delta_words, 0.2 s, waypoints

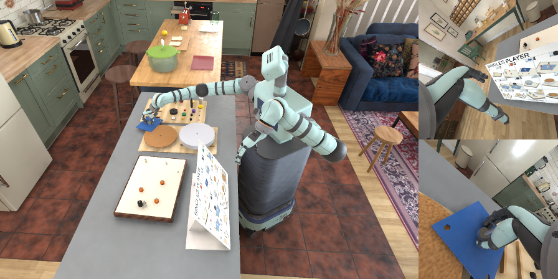R -387 1050 1310, 3 100 -2, -96 3 27, 29, tips 13 18 105, 20 60 106, 6 60 105. L 150 698 674, 0 100 0, 77 0 64, 81, tips 13 10 103, 18 -89 104, 3 -90 105. Base. Camera 1089, 1 68 74, 100 -1 0

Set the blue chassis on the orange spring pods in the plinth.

R right 0 tipaway 0 close 8t500500500i500491500m500494500 L right 0 tipaway 0 B500500500
